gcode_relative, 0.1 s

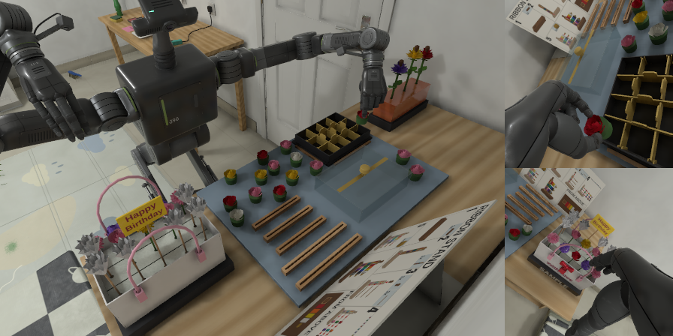R 296 -323 355, 0 0 -100, 99 11 0, 96, tips 15 -12 123, 21 106 124, 4 106 125, -13 107 122, -28 104 102. L 487 476 130, 0 0 -100, -72 69 0, 16, tips 15 -25 124, 15 -68 126, 7 -44 70, -9 -41 62, -21 -40 56. Base. Camera 1013 -340 723, -61 41 -67, 60 80 -6

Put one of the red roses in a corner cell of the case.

T2 G91 G1 X0.5 Y-0.7 Z-8.8 A0.0 B0.0 C0.0 S1.2
